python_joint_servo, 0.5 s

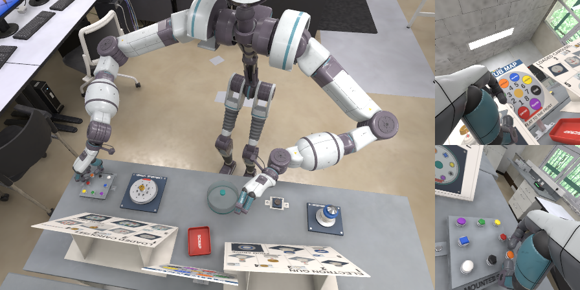R joints 70 63 -68 95 33 -60 69, 759 -475 13, 5 -4 -100, 90 -42 7, 11, tips 24 36 132, 26 81 135, 9 54 93. L joints 40 64 -44 125 -28 -40 88, 701 250 174, 76 -13 -64, -63 12 -77, 14, tips 24 -34 133, 26 -83 136, 9 -54 93. Torso joints 514. Camera 1059 344 1104, -53 -26 -81, -42 91 -2
right.servo_j([1.216, 1.104, -1.183, 1.661, 0.583, -1.050, 1.211])
right.gripper.move(0.011)
right.move_thumb(0.024, 0.036, 0.132)
right.move_index(0.026, 0.081, 0.135)
right.move_middle(0.009, 0.054, 0.093)
left.servo_j([0.704, 1.113, -0.775, 2.175, -0.489, -0.696, 1.542])
left.gripper.move(0.014)
left.move_thumb(0.024, -0.034, 0.133)
left.move_index(0.026, -0.083, 0.136)
left.move_middle(0.009, -0.054, 0.093)
torso.move(0.514)

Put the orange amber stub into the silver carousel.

right.servo_j([1.214, 1.103, -1.184, 1.658, 0.578, -1.046, 1.213])
right.gripper.move(0.003)
right.move_thumb(0.024, 0.040, 0.133)
right.move_index(0.027, 0.073, 0.135)
left.servo_j([0.707, 1.112, -0.776, 2.175, -0.486, -0.696, 1.539])
left.gripper.move(0.015)
left.move_thumb(0.024, -0.033, 0.133)
left.move_index(0.025, -0.083, 0.135)
